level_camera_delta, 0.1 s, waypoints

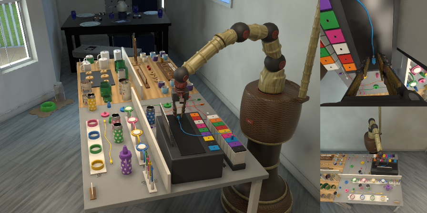R 96 894 1597, -2 98 21, -100 0 -10, 28. Base. Camera 1102, -1 47 89, 100 1 0

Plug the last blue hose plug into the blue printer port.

R500512500500501500500 B500501500
